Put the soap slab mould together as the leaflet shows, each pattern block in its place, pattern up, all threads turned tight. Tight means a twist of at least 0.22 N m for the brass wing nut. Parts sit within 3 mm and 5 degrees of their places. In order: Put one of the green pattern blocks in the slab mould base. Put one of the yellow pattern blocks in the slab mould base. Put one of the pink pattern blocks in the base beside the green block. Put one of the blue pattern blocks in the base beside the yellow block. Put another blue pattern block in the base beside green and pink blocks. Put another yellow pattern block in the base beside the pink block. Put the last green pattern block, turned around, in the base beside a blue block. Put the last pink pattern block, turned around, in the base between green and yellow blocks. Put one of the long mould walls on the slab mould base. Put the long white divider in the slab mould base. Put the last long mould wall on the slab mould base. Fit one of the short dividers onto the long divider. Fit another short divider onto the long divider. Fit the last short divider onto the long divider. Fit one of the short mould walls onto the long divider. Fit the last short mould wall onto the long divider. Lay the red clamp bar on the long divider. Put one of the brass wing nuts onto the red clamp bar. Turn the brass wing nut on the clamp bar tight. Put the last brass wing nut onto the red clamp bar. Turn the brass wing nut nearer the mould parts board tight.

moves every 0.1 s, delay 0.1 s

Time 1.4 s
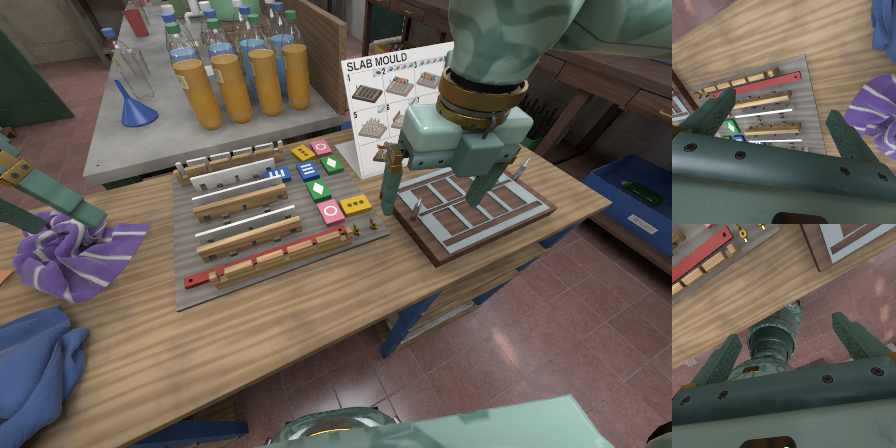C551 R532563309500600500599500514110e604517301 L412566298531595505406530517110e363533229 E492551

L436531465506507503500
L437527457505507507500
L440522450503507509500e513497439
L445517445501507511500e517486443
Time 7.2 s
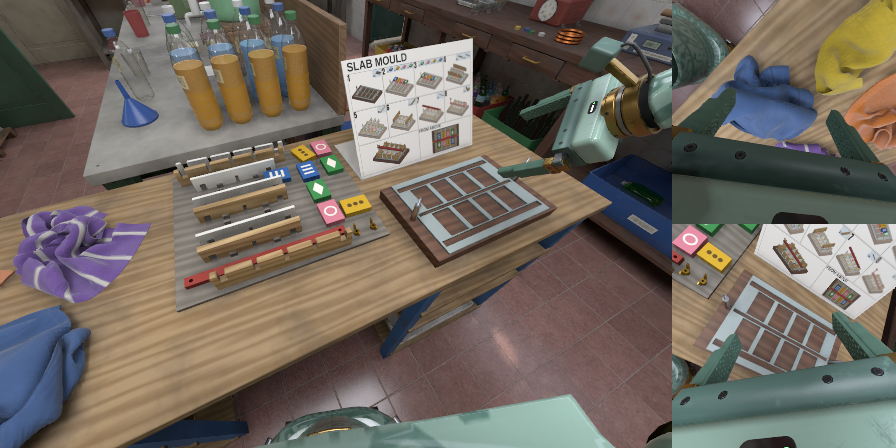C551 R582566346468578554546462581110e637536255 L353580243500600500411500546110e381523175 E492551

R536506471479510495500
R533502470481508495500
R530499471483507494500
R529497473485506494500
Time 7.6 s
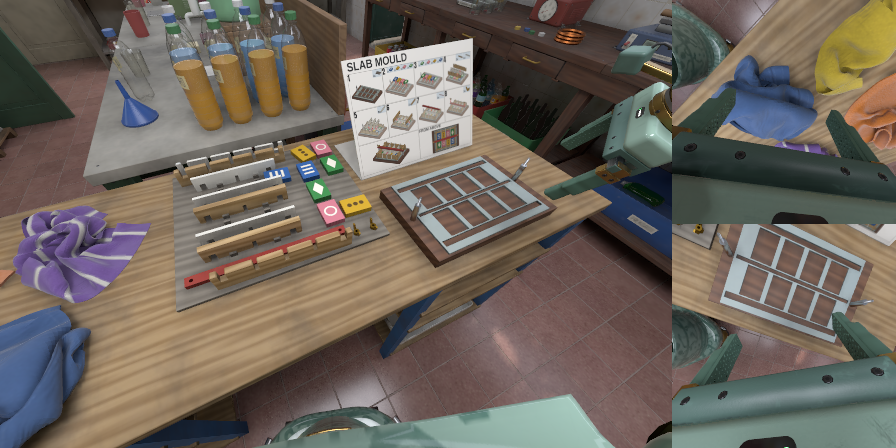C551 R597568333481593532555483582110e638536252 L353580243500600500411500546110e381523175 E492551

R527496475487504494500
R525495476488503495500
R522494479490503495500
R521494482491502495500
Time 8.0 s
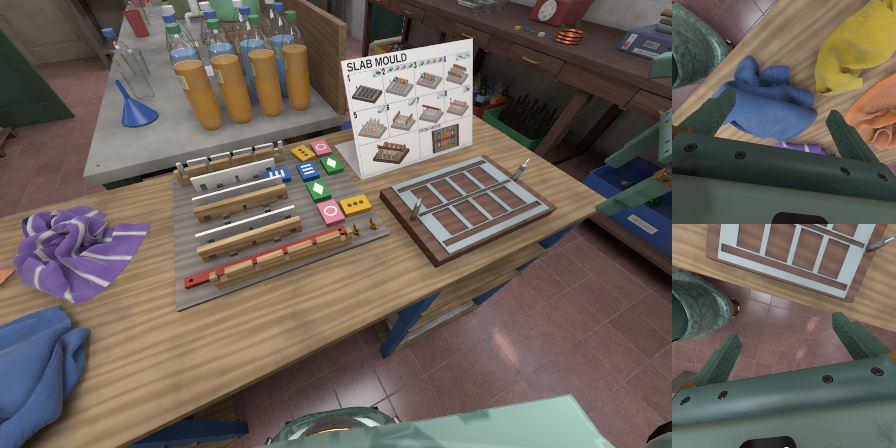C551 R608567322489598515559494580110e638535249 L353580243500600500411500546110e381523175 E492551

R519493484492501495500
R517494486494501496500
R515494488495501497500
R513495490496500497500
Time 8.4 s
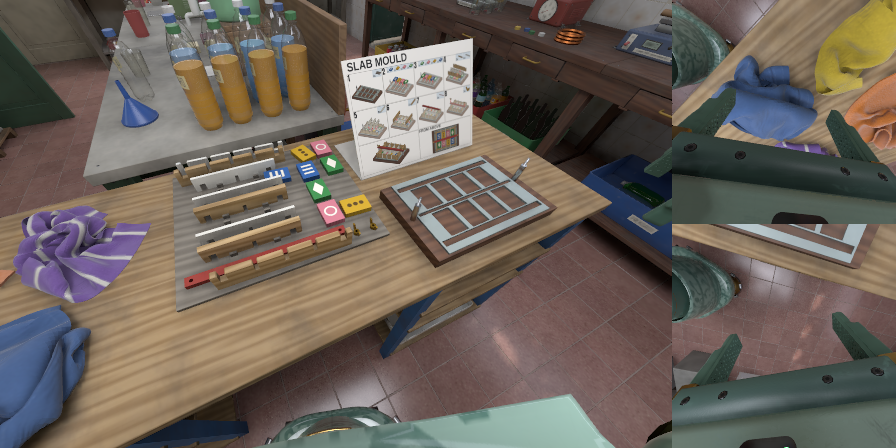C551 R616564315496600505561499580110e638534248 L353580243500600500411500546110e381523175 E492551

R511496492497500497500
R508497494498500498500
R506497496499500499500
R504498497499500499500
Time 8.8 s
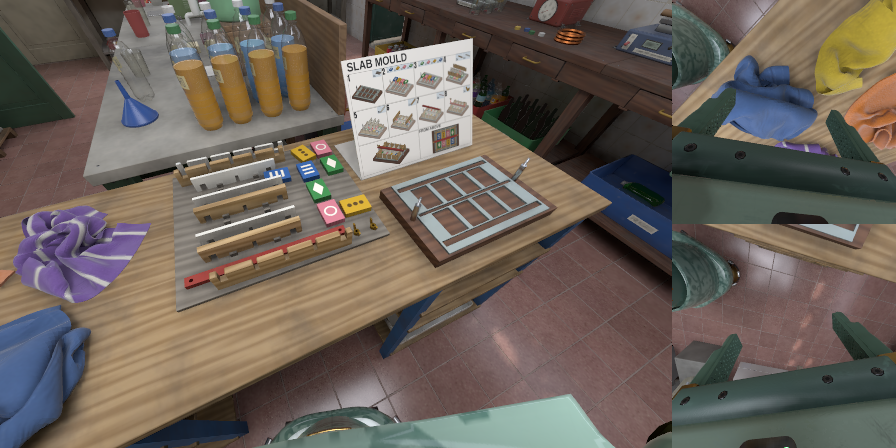C551 R620563312499600501561500580110e638534247 L353580243500600500411500546110e381523175 E492551

R502499498
hold
hold
hold
B503499508
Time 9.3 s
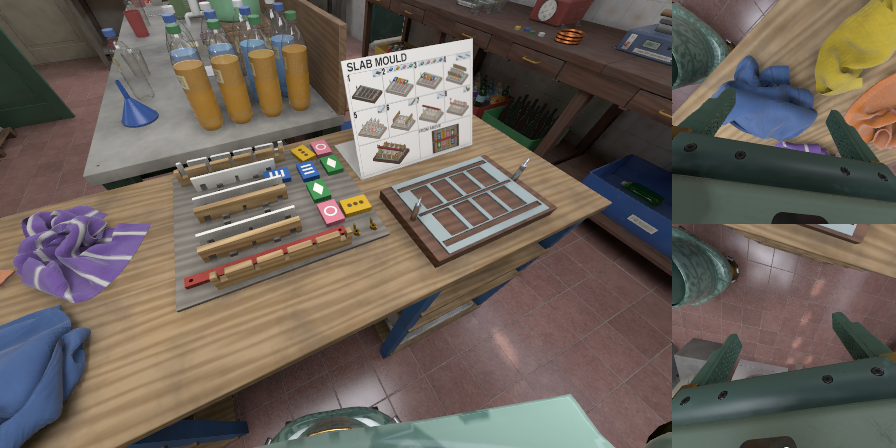C551 R621562312500600500561500580110e638534247 L353580243500600500411500546110e381523175 E492551

B510498523
B517496540
B523495553
B526494562
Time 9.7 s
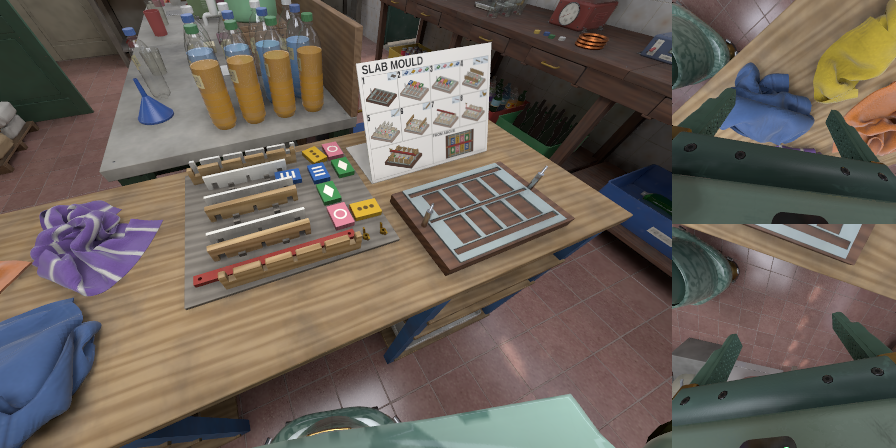C551 R621562312500600500561500580110e638534251 L353580243500600500411500546110e382523174 E492551

B528494567
B528494567
B526495561
B521496550
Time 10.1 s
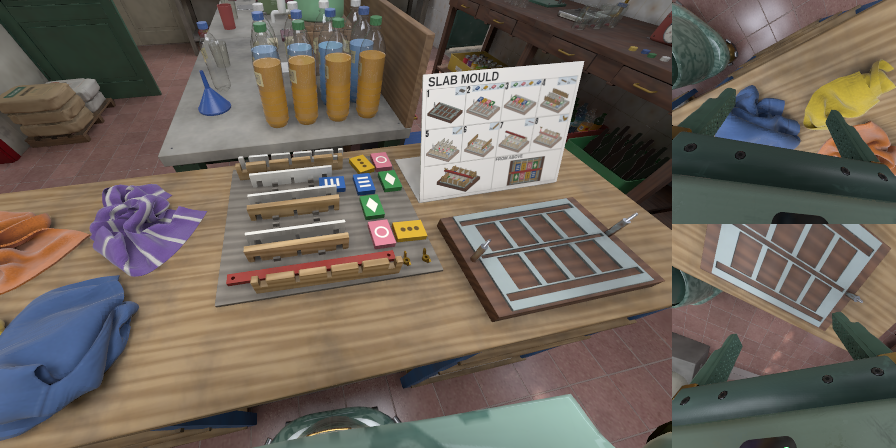C551 R621562312500600500561500580110e638534251 L353580242500600500411500546110e382523173 E492551

B515497535
B508498519
hold
hold
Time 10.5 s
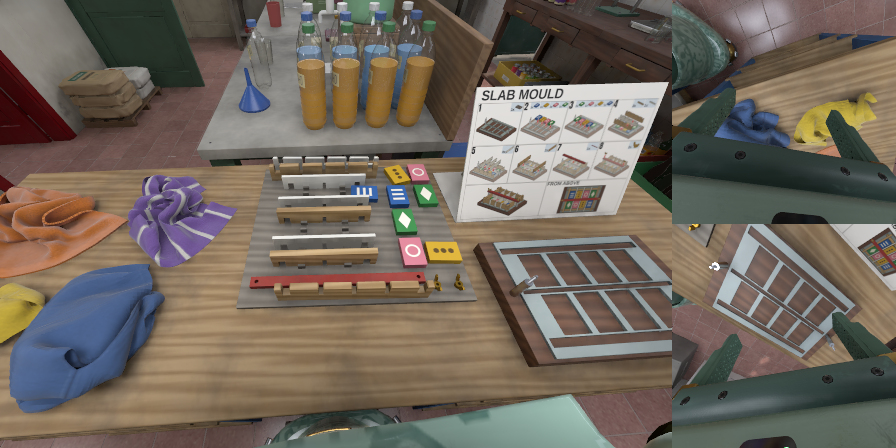C551 R621562312500600500561500580110e639534246 L353580242500600500411500546110e381523175 E492551

hold
hold
hold
E490501
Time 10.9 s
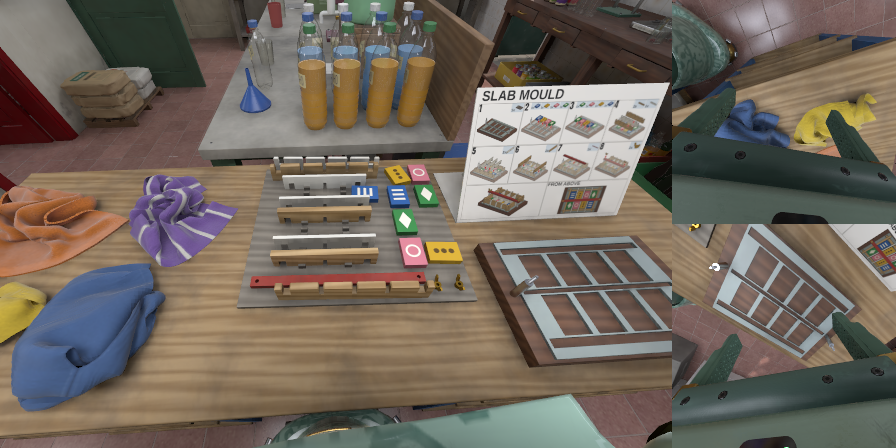C551 R621562312500600500561500580110e639534247 L353580243500600500411500546110e381523175 E492551

E465502
E432504
E402506
E385508
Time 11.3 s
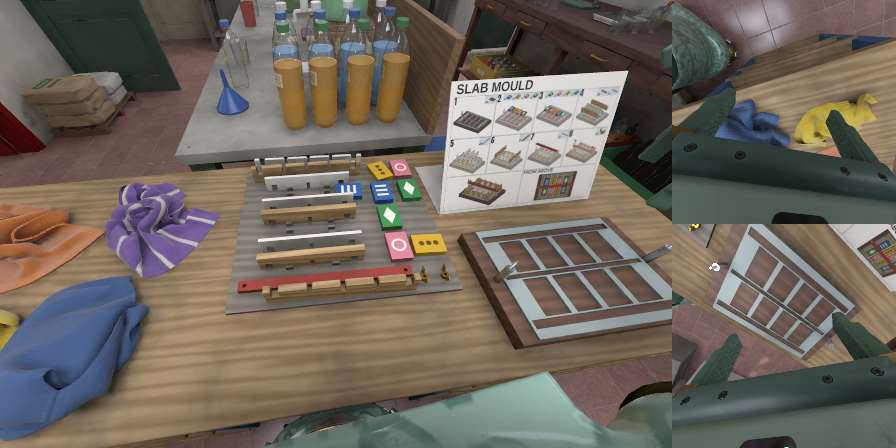C552 R606562331500600500546500589110e634534270 L354580217500600500404500530110e392523155 E482552

E386508
E405506
E439504
hold
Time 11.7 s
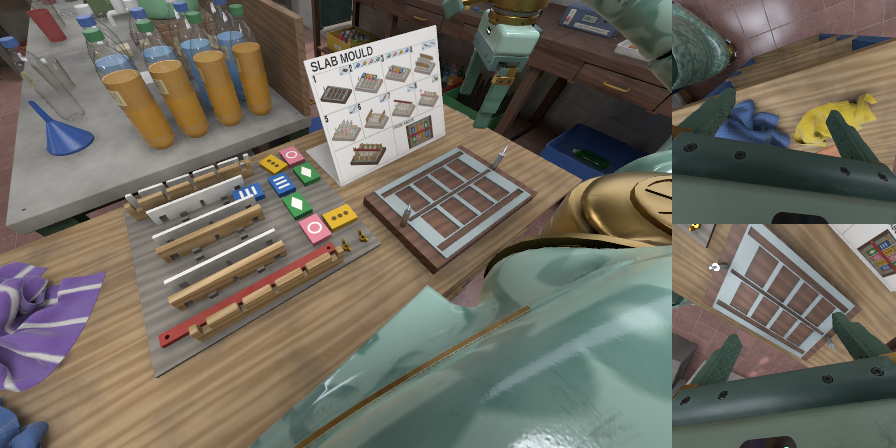C553 R551562369500600500502500600110e603533326 L376579154500600500401500484110e438523116 E456554

hold
hold
hold
hold
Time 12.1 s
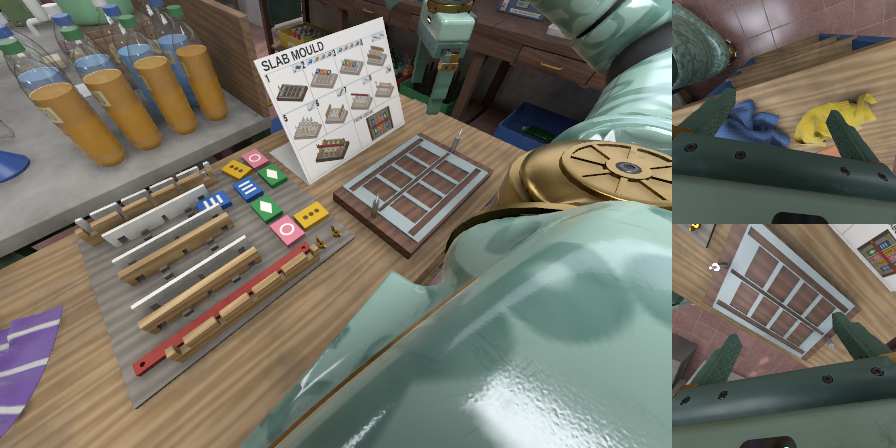C554 R542561372500600500495500600110e597533333 L382579146500600500403500477110e447523112 E452554

hold
R494509498500502500500
R487520496500504500500
R479530494500506500500
R472538492500508500460
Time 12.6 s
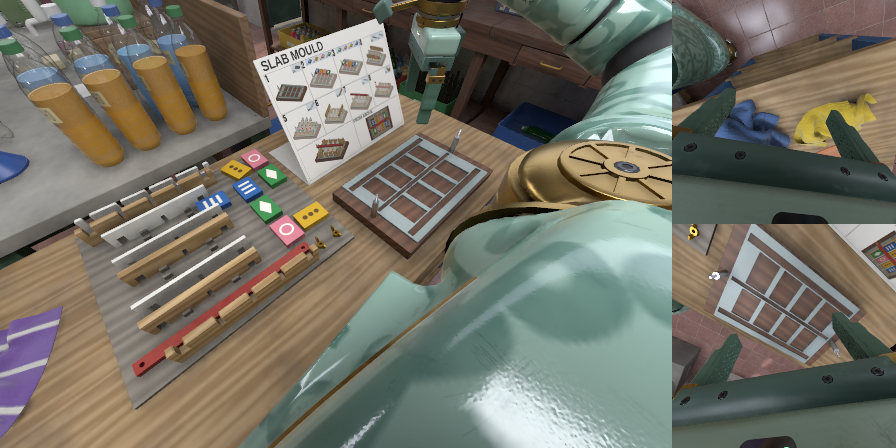C554 R536569370500600500500500600110e596534334 L382579146500600500403500477110e447523112 E452554

R465544490500511500460
R460546489501512500470
R455544487501513500500
R451540486500514501500
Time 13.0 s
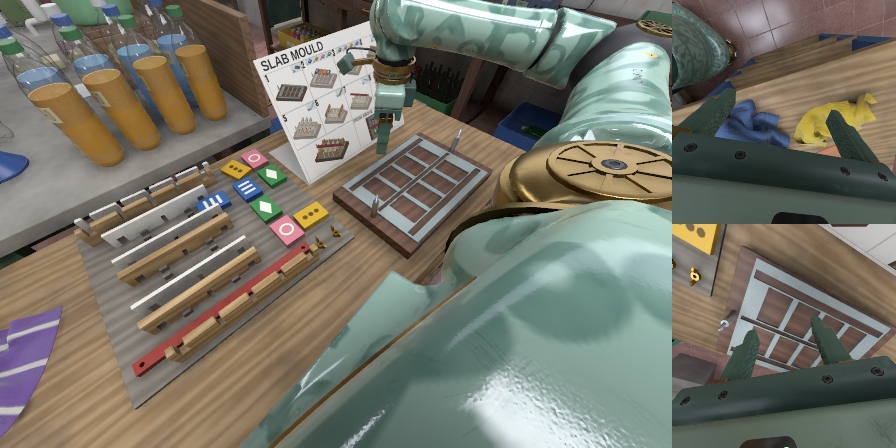C554 R520588366501600500518500598063e587538341 L382579146500600500403500477110e447523112 E452554

R448534485500516501500
R445527484501517501500e454515522
R441518483501518501500
R438508483500519501500
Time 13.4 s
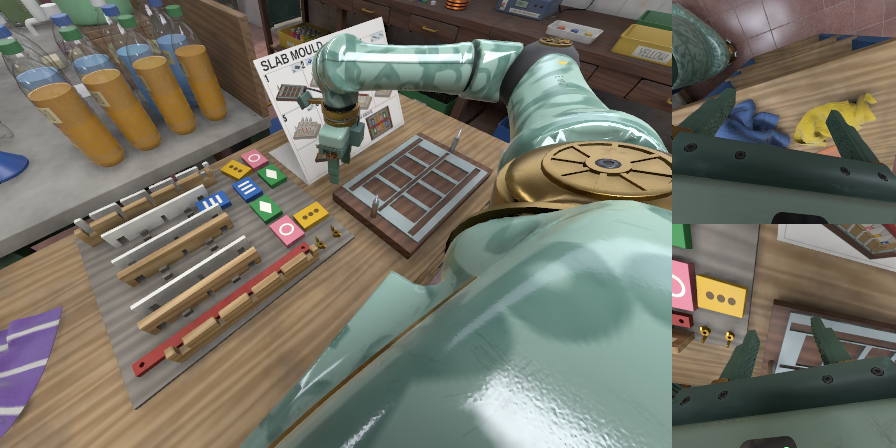C554 R496601359500600500541500591063e568544351 L382579146500600500403500477110e447523112 E452554

R437504482500519500500
R438503482500518500500
R442507483501517501500
R449511486501516501500
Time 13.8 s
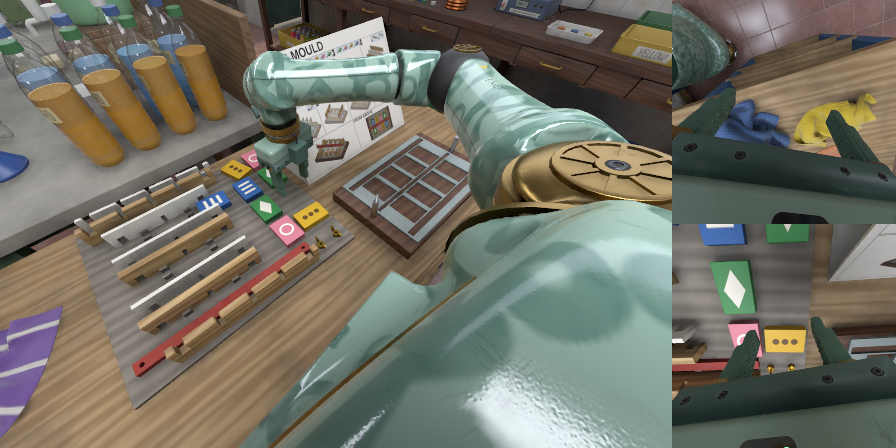C554 R470603351501600500564500577063e542548355 L382579146500600500403500477110e447523112 E452554

R462515489500512501500
R474516493500508501500
R486513496
R495509498500502500500
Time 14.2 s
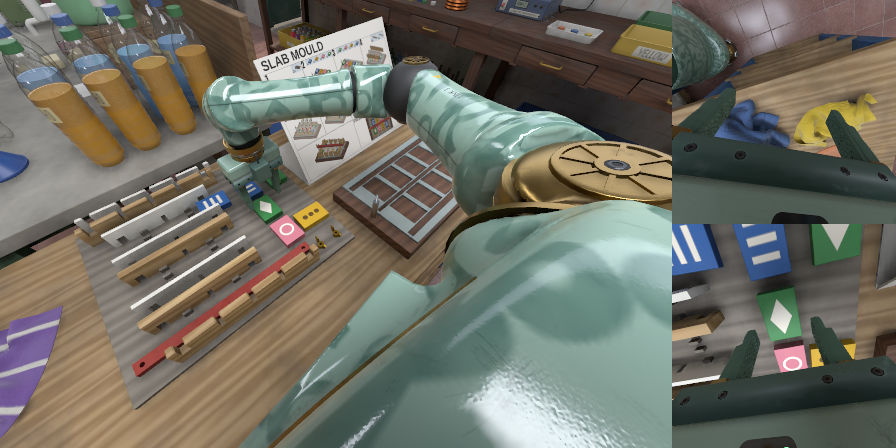C554 R458610348500600500573500568063e530551353 L382579146500600500403500477110e447523112 E452554

R499505500
R500503500
hold
R500500500
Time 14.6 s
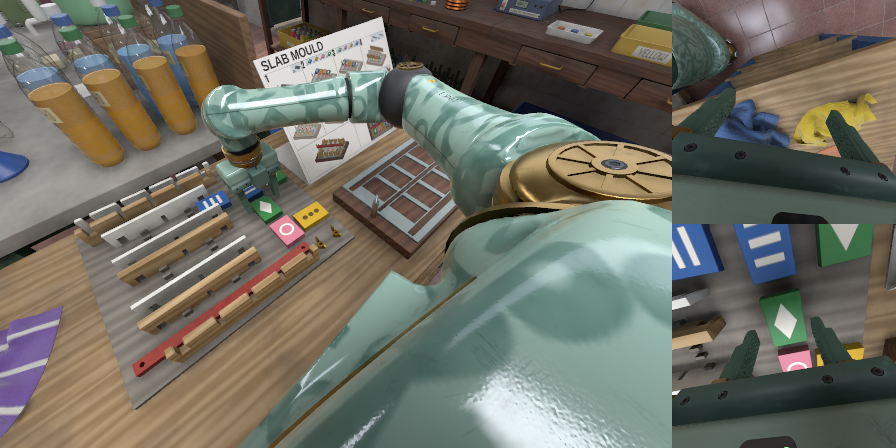C554 R457611348500600500574500567063e529552353 L382579146500600500403500477110e447523112 E452554

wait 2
R501506501
R501513502
R501516502501499501500
R501513501
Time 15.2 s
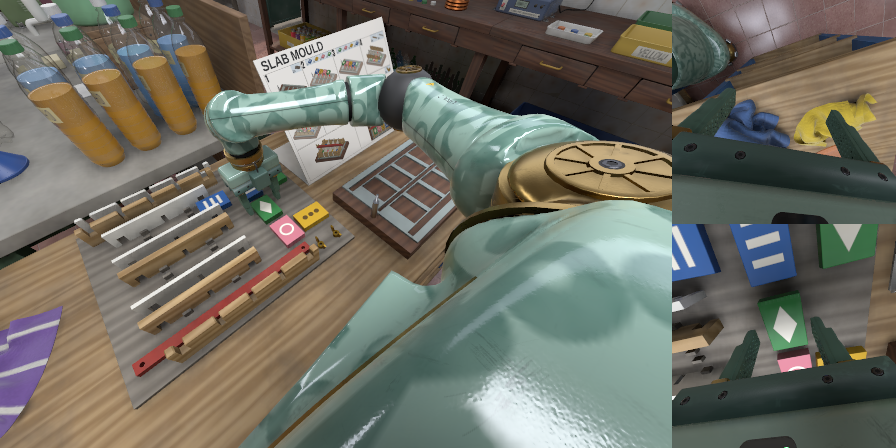C554 R457615349500600500574500567063e529555352 L382579146500600500403500477110e447523112 E452554

R501508500500500500500
hold
hold
R500499499500500500473
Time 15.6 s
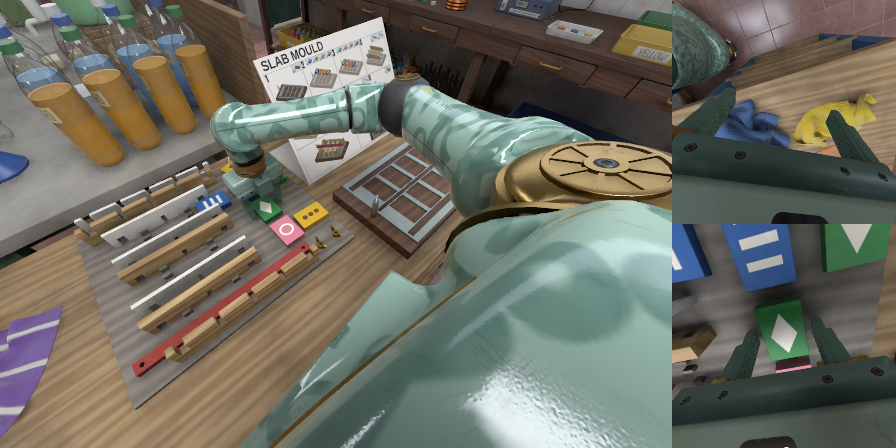C554 R457618349500600500574500568063e529556352 L382579146500600500403500477110e447523112 E452554

hold
hold
hold
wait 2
R502489501
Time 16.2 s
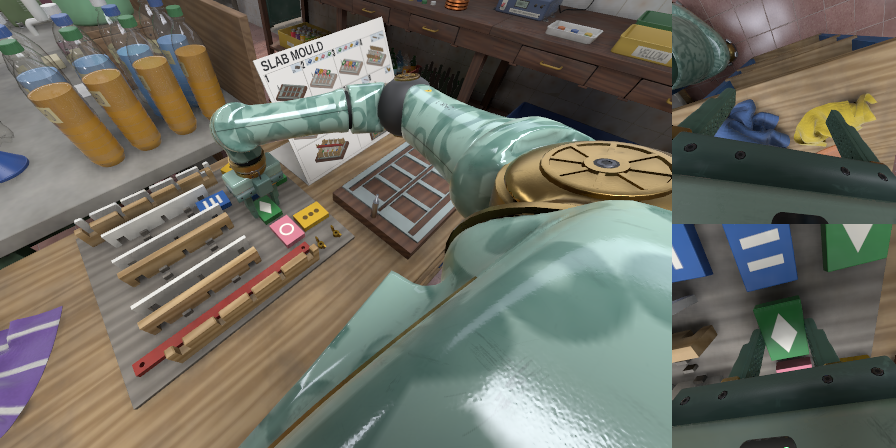C554 R457618349500600500574500568048e529556352 L382579146500600500403500477110e447523112 E452554

R506479503
R518475508500500501500
R531476513
R545480520
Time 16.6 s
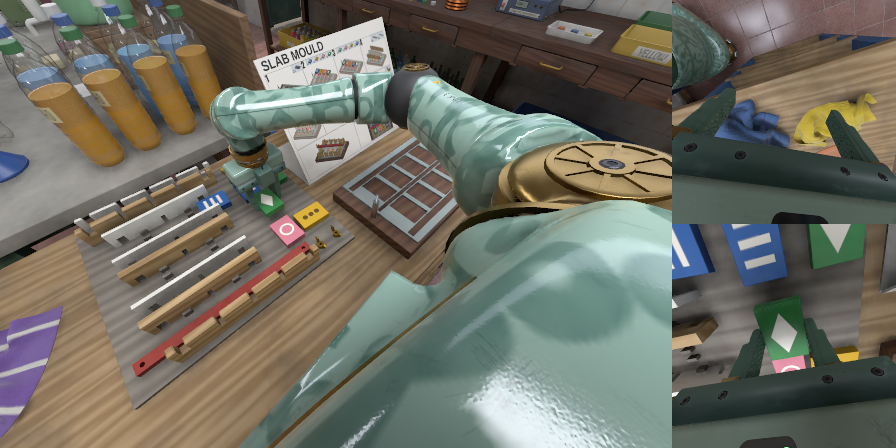C554 R463610351499600500574501568048e538551354 L382579146500600500403500477110e447523112 E452554

R555486524500500501500
R559492525
R560497525499499501500
R560499526
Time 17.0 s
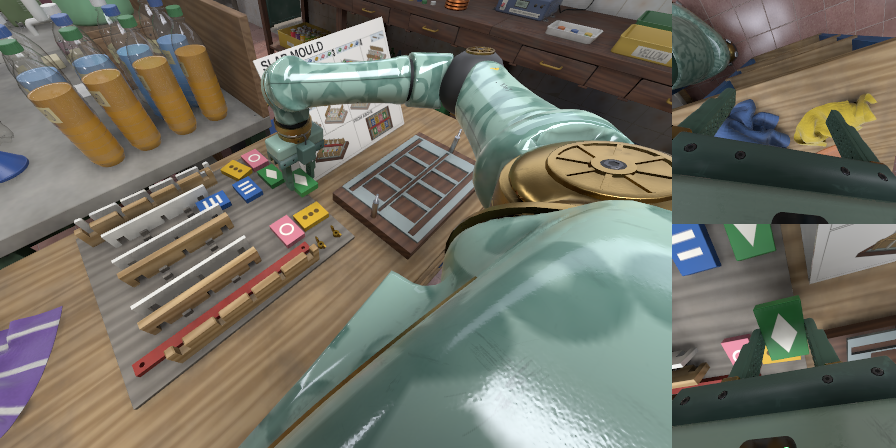C554 R486605361497600500573502568048e562547352 L382579146500600500403500477110e447523112 E452554

R560499526500499501500
R560499526
R560499525500500501500
R560499525
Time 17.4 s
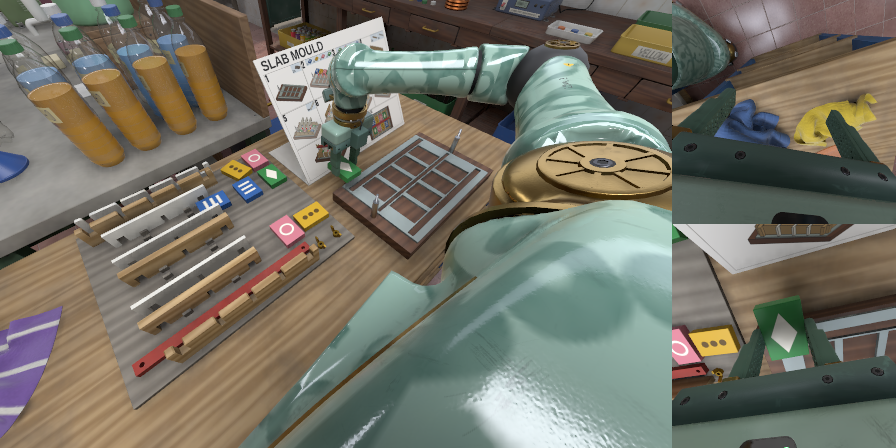C554 R511605372495600500573504569048e583541344 L382579146500600500403500477110e447523112 E452554

R559499526500500501500
R559500526500499501500
R559500525500499501500
R556500523
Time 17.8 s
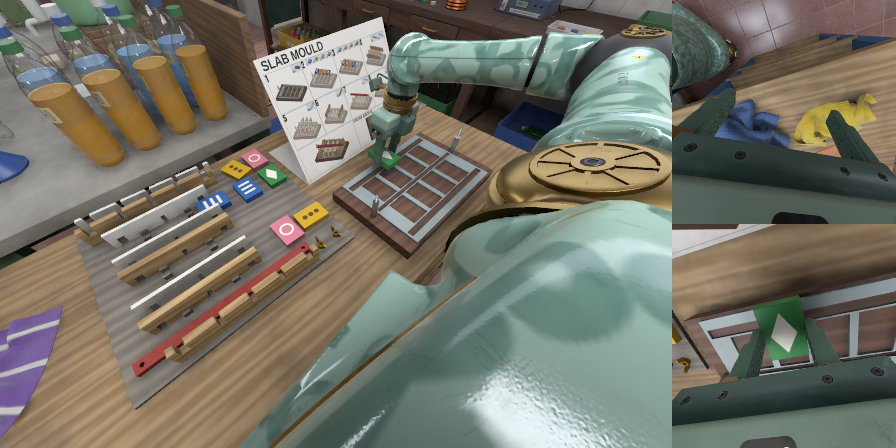C554 R537605384493600499572506569048e595536336 L382579146500600500403500477110e447523112 E452554

R551501521500500501500
R540503517
R530503512
R518503508
